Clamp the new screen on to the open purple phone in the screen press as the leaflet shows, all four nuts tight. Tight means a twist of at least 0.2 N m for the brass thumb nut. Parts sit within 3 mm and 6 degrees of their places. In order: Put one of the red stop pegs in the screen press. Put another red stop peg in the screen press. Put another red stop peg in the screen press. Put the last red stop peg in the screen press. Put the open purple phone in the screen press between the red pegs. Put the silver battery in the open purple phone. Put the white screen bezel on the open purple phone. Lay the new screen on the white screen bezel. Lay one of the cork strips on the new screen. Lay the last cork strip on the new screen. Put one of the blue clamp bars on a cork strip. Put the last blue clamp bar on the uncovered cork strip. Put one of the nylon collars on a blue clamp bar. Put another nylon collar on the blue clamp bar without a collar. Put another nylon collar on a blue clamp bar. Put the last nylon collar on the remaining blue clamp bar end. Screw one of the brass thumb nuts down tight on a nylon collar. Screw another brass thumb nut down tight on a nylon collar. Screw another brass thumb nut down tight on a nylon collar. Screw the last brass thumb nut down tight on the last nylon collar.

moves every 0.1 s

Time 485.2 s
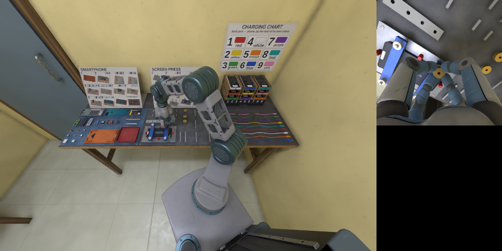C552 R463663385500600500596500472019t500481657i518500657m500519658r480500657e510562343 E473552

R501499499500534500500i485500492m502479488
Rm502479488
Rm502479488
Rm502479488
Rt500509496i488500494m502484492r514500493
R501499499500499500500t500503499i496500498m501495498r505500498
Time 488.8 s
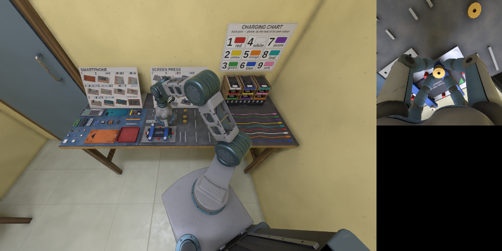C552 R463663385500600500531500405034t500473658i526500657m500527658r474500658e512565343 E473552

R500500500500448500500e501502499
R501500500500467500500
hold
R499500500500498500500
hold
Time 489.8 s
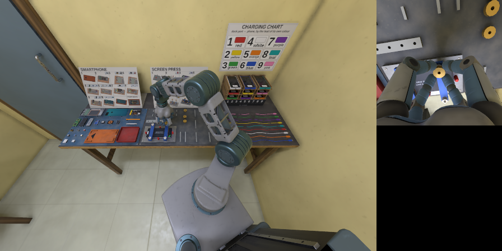C552 R463663385500600500557500418022t500480659i521500657m500521659r479500658e512566343 E473552

R501500500501535500500t500500499i495500500m500499499r500500499
R501501500501549500500t500505498i497500498m500493497r506500497
R500500500500555500500t500510496i492500495m500486494r514500494e501501500
R500500500500556500500t500514494i486500492m500481491r520500491
R500500500500556500500i484500492m500480490r519500491
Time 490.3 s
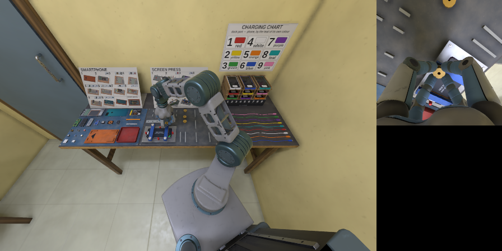C551 R464663385500600500470500405018t500481657i518500656m500519657r480500657e512566343 E473552

R500499500500557500500t500513494
R500499500500557500500
R500500500500557500500e499502501
R500500500500556500500
R500499501500556500500
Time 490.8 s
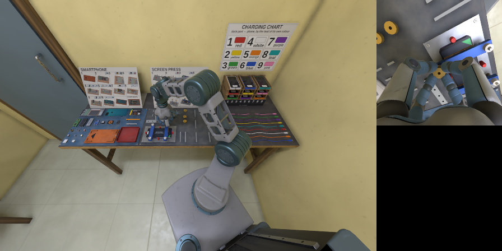C552 R463663385500600501403500478018t500482657i518500656m500519657r481500657e512565343 E473552

R500500501500557500500
R500500501500557500500
R501499501500557500500e500501501
R501500501500557500500
R501500501500556500500
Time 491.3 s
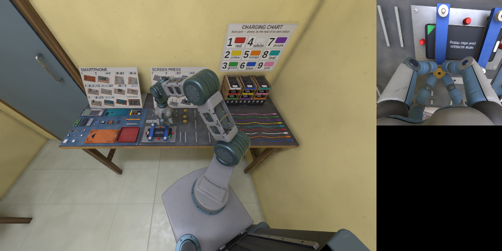C551 R463663385500600500432500573018t500482657i518500656m500519657r481500657e511565343 E473552

R501500501500556500500
R501499501500557500500e500501501
R501499501500557500500
R501500501500557500500
R501500500500557500500
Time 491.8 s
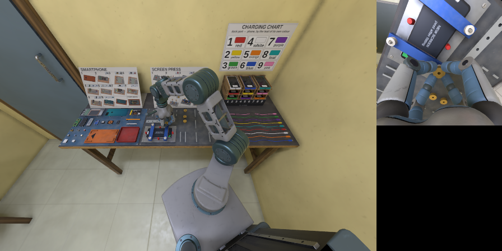C552 R463663385500600500519500598018t500481657i518500656m500519657r481500657e511564343 E473552

R501500500500557500500
R501500500500556500500t500512494m499480489e503501499
R501500500500556500500
R502500500500557500500
R501500500500557500500
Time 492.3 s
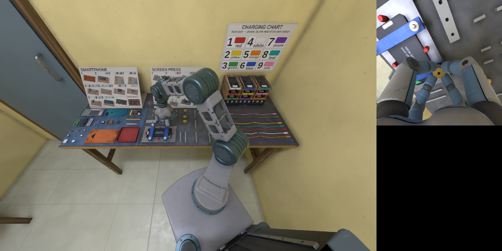C552 R463663385500600500594500534018t500481657i518500656m500519657r481500657e511564343 E473552

R501499500500556500500
R501500500500556499500
R501500500500553499500e500499499
R501499499500534500500m499480489
R501499499500513500500m499480489
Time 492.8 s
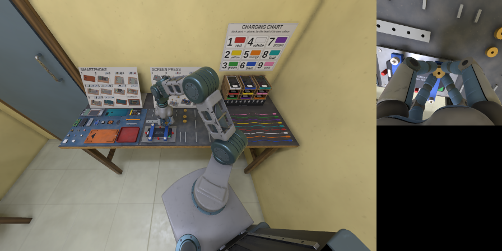C552 R464663385499600500584500446018t500481657i518500656m500519657r481500657e511563343 E473552

Rm499480489
Rm499480489
Rt500509496i489500495m499485493r514500494
R501500500500498500500t500503499i496500498m500495498r505500498
R501500500500496500500t500499500i501500500m500501500r499500500
R500500499500489500500t500497500i503500500m500503500r497500500
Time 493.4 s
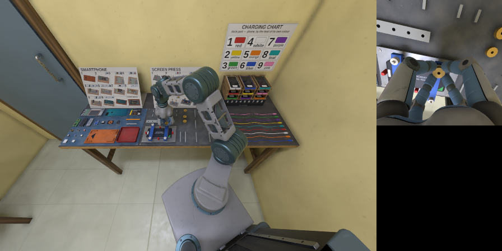C552 R464663385500600500585500448021t500480658i520500657m500520658r479500658e511563344 E473552

R500500499500480500500t500495500i505500500m500505500r495500500
R500500500500465500500t500494499i508500500m500506499r494500499
R500500500500451500500i505500501m500505500r496500500
R500500500500445500500t500498500
R500500500500444500500e502503499
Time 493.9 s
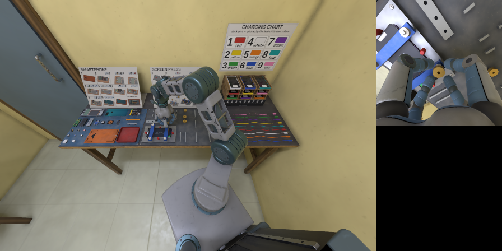C552 R464663385500600500597500522034t500473657i526500658m500526657r473500657e511563343 E473552

R500499500500443500500
R500500500500443500500
R499500500500444500500
R500500500500444500500
R500500500500444500500e502504499
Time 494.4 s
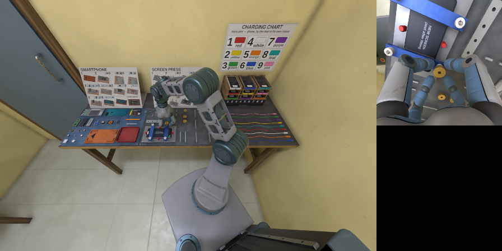C552 R464663385500600500539500592034t500473658i526500658m500526657r473500658e511563343 E473552

R500500500500443500500
R500500500499443500500
R500500501499444500500
R500500501500444500500
R500500500500443500500
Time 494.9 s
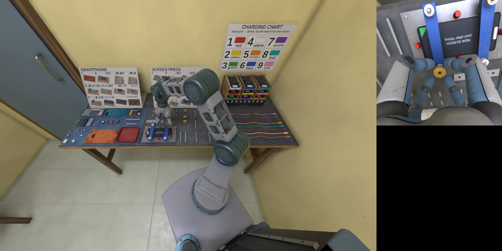C552 R464663385500600500441500580034t500473658i526500658m500526657r473500658e511564343 E473552

R500499499500443500500
R500500500500444500500e502503499
R500500500500444500500
R500500500500444500500
R500500500500443500500
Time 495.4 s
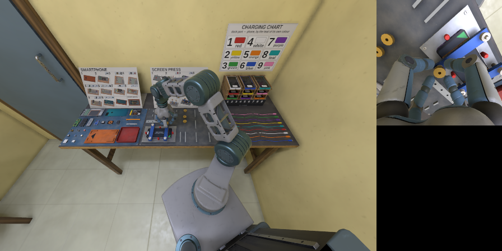C552 R464663385500600500402500479034t500473658i526500658m500526657r473500658e512565343 E473552

R500500500500443500500
R500500500500444500500
R500500500500444500500e502504499
R500500499500443500500
R501500499500443500500
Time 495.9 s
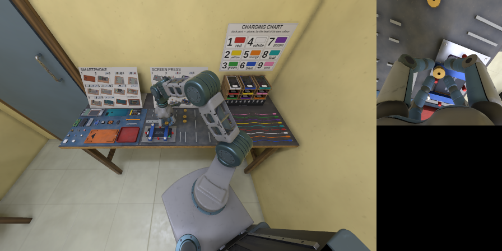C551 R464663385500600500469500405034t500473658i526500658m500526657r473500658e512566343 E473552

R499500500500444500500
R500500501500444500500
R500500500500444500500
R500500500500447501500
R500500500500466501500
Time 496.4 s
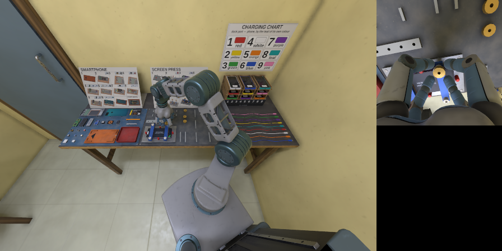C552 R464663385500600500562500422034t500473658i526500658m500526657r473500658e512565343 E473552

hold
hold
hold
R500500500500502500500t500505500i495500500m500495500r505500500
R500500500500506500500
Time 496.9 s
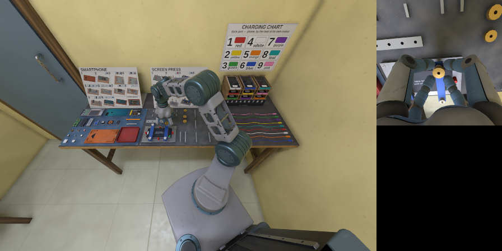C552 R464663385500600500564500423029t500476658i524500658m500524658r475500658e512565343 E473552

R500500500500519500500t500505500i494500500m500495500r505500500e502503499
R500500500500534499500t500505500i494500500m500495500r505500500
R500499500500546499500t500505500i494500500m500495500r506500500
R500500500500553500500t500500499i494500500m500495500r501500500
R500500500500556500500t500504498i493500497m500494497r506500497
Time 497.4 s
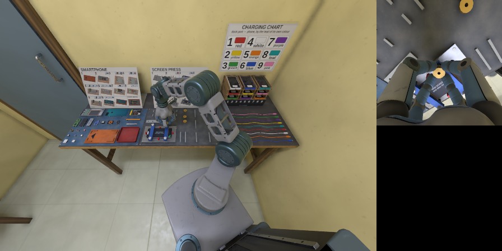C551 R464663385500600500495500400021t500480658i518500659m500520659r478500659e512566343 E473552

R500500500500556500500t500511494i484500491m500484491r517500491
R499500500500556500500t500518491i476500484m500475484r527500484e500501500
R500500500500557500500t500518491i474500483m500473484r528500484
R500499501500557500500t500517491m500474484r527500484
R500499501500557499500
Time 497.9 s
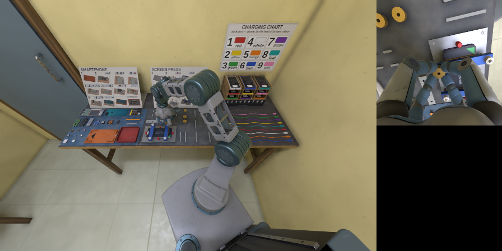C552 R464664385500600500411500454018t500482657i517500657m500519657r480500657e512565343 E473552

R500499501500557499500e501501499
R500499501500557500500
R501499501500557500500
R501499501500557500500
R501499501500557500500
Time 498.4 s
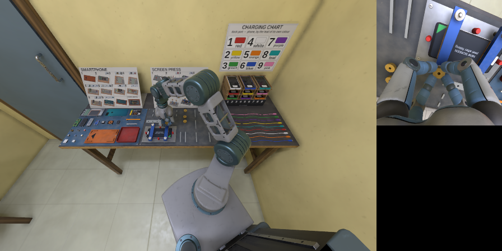C552 R463664385500600500415500553018t500482657i517500657m500519657r480500657e512565343 E473552

R501499501500557500500
R501499501500557500500e501501500
R501499501500557500500
R502499501500557500500
R502499501500554500500
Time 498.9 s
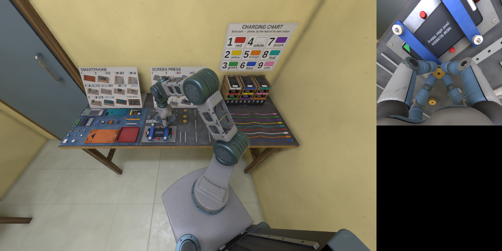C552 R463664385500600500493500600018t500482657i517500657m500518657r480500657e511564343 E473552

R502499500500542500500
R502499500500529500500
R502499500500522499500
R502499500500520499500
R502499500500520500500e502503500
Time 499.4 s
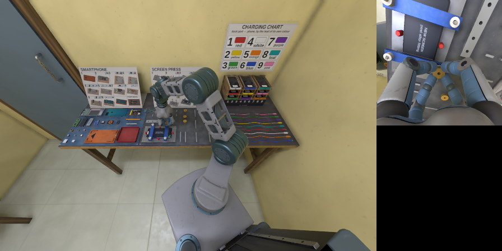C552 R463664385500600500550500586018t500482657i517500657m500518657r480500657e511563343 E473552

R502499500500520500500
R502499500500520500500
R502499500500520500500
R502499500500515500500
R502499500500510500500
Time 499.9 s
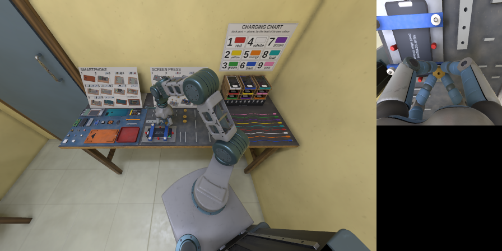C552 R463664385500600500574500567018t500482657i517500657m500518657r480500657e511564343 E473552

R502499500500508500500
R502499500500508500500
R500500500500499500500
hold
hold
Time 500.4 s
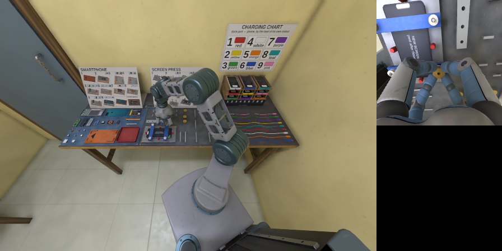C552 R463664385500600500576500565018t500482657i517500657m500518657r480500657e511564343 E473552

R501500500500501500500
Rt500516492i474500484
Rt500513493i477500487m500477487r523500487
Rt500506497i490500495m500490495r510500495
R500499500t500499500i501500500m500501500r499500500
Rt500497500i503500500m500503500r497500500
Rt500496500i504500500m500504500r496500500
Rt500492500i509500500m500508500r493500500
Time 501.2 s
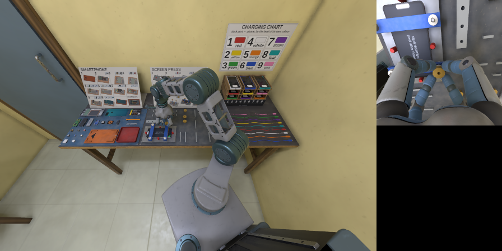C552 R463663385500600500577500564026t500477657i521500658m500522657r477500658e511564343 E473552

R500500500t500494500
Rm500504500r496500500
Ri502500500r499500500
hold
R500499500
R500493500500499500500
